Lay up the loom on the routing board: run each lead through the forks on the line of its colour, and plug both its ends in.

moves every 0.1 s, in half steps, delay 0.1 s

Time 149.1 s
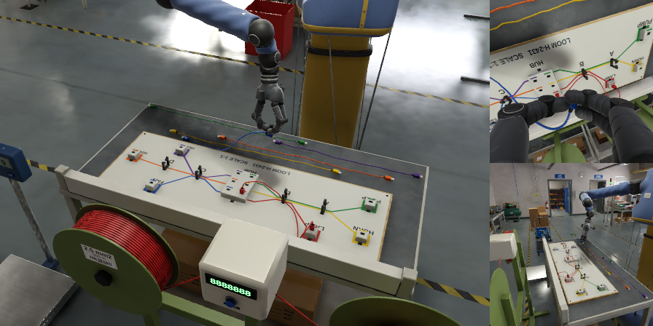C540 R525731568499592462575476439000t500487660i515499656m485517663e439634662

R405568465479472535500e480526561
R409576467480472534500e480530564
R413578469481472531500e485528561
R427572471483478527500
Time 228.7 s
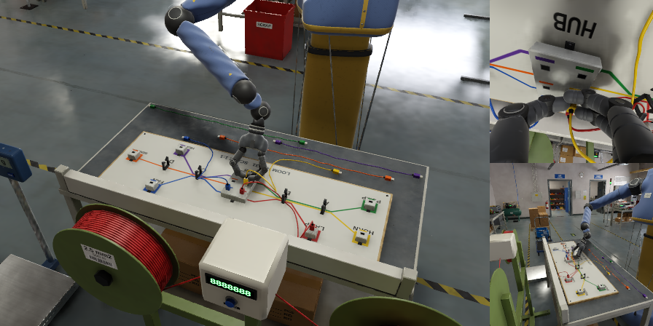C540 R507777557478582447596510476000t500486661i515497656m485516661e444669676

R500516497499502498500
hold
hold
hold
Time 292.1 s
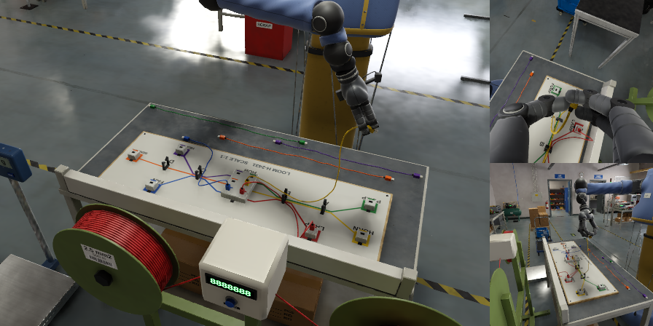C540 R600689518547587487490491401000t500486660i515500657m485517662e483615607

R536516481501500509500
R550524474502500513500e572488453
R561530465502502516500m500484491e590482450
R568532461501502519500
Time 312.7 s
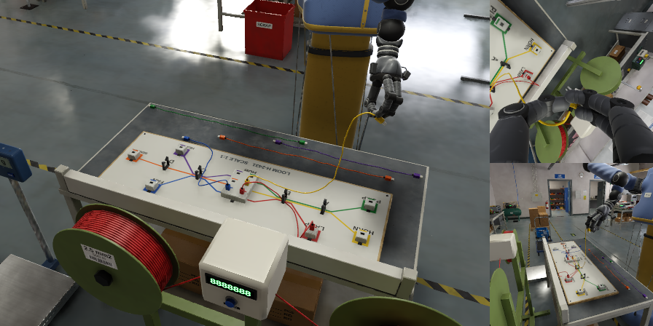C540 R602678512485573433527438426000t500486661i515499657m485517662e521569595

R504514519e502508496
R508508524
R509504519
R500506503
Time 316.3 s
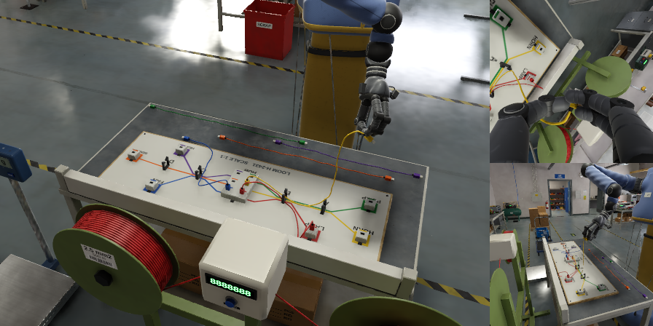C540 R598693511485573433527438427000t500486661i515499657m485517662e519579593

R513518481498500501500
R515512497t500509495e519510491
R517504510
R515502514
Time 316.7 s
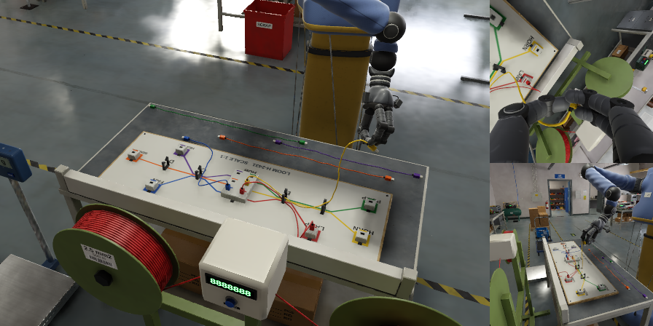C540 R600698506485572433527438427000t500486661i515499657m485517662e522582591

R509504506
R505504494
R503504483
R500504480
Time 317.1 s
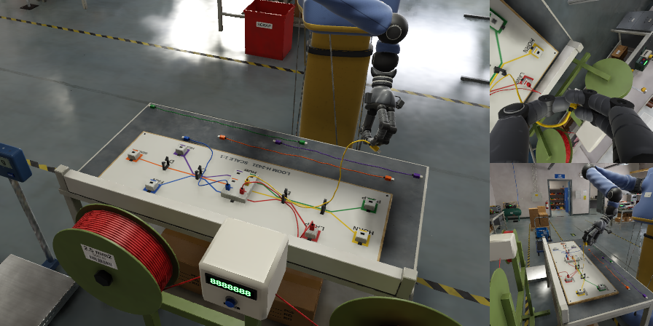C540 R602699506485572432527437427000t500486661i515499657m485517662e524583590

R503504488
R510504500500500500500
R515502514
R517502520
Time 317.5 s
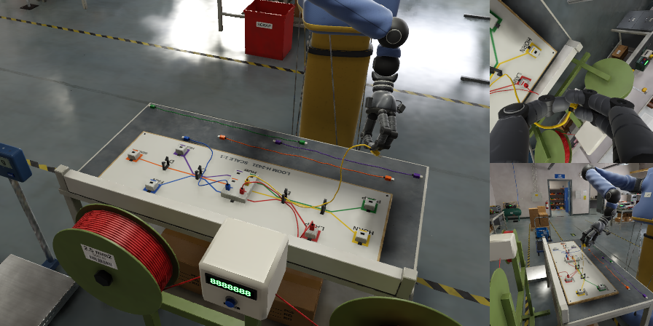C540 R602700503485572433527438427000t500486661i515499657m485517662e525585590

R515504514
R511504505
R506504491e508506497
R500504480
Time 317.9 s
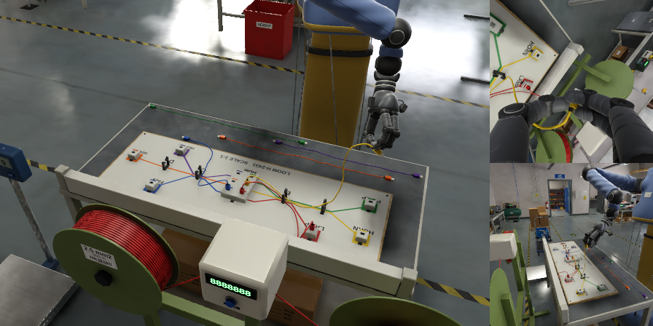C540 R605702506485572433527437427000t500486661i515499657m485517662e526586589

R500504483
R504504492
R511502505
R516502515
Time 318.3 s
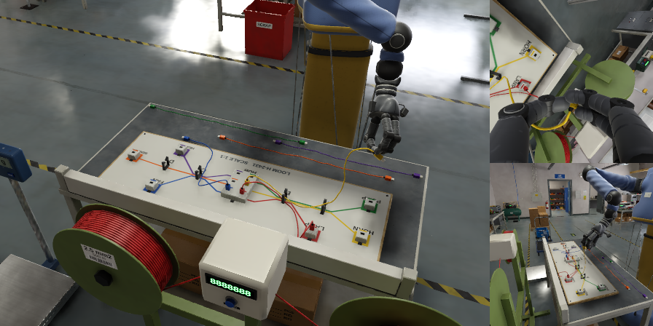C540 R605703502485572433527438427000t500486661i515499657m485517662e528587589

R519504519
R519508513
R522516499
R521522488e527518490
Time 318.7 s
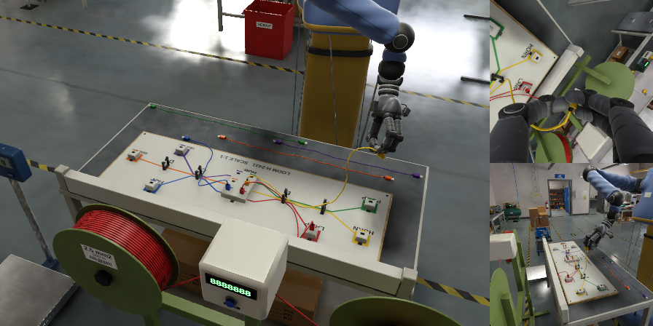C540 R607704504485572433527437427000t500486661i515499657m485517662e530588588

R519524481e526518491
R520520480e521522492
R517516485500500500500e517524493
R513510491e509520496
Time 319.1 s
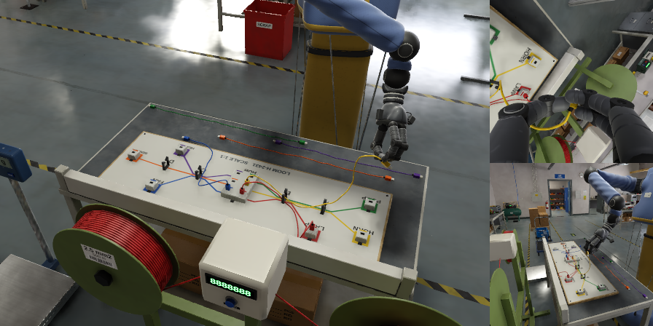C540 R612710501484572433527438427000t500486661i515499657m485517662e535591586

R508504497
hold
hold
hold
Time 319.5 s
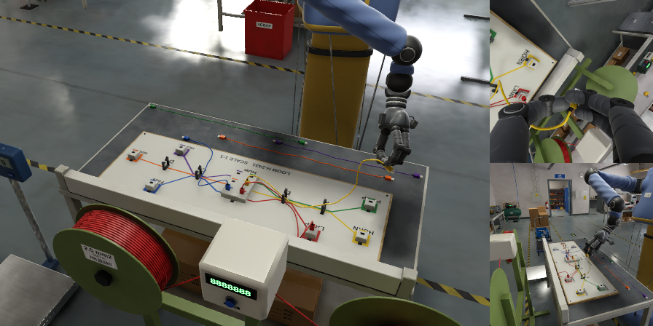C540 R613712499484572433527438427000t500486661i515499657m485517662e537593585

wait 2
R499492506
R496486508
R488476511
R482468516
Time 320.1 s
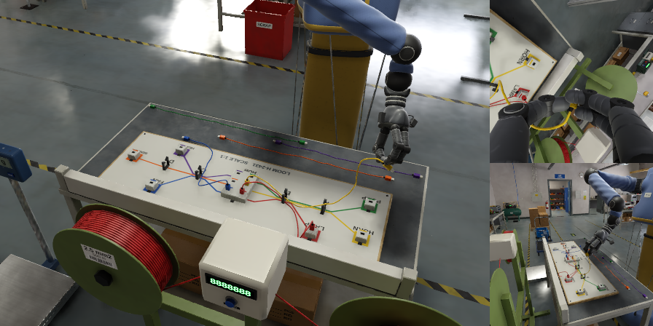C540 R612711499485572433527438427000t500486661i515499657m485517662e536593586

R477458519
R475456523e469470512
R476458525e472468513
R482464526
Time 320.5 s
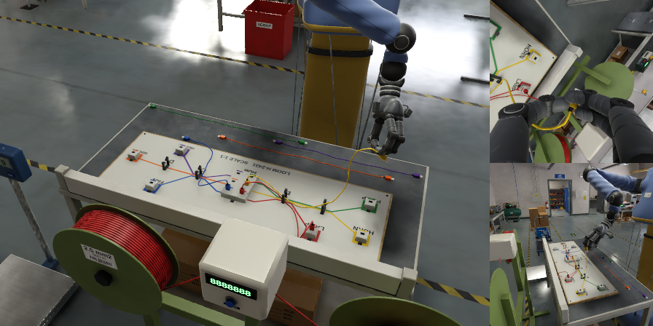C540 R607703503485572433527437427000t500486661i515499657m485517662e529587588

R488472524
R491482521
R496488518
R499490513
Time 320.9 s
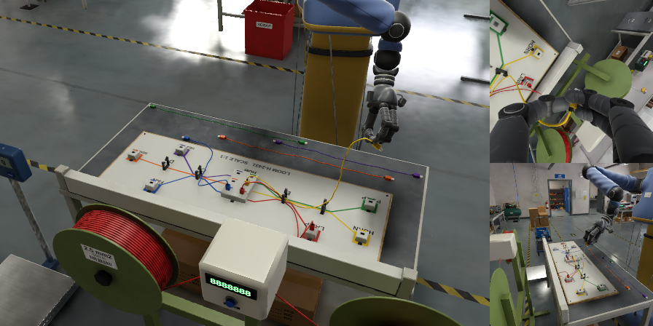C540 R603697508485572433527437427000t500486661i515499657m485517662e525582590

hold
hold
hold
hold
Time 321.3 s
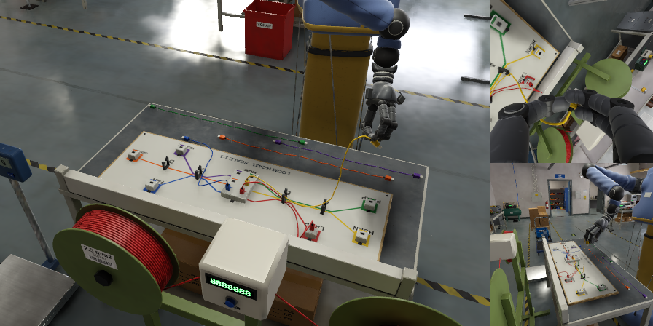C540 R603696510485572433527438427000t500486661i515499657m485517662e524581591

hold
hold
hold
hold
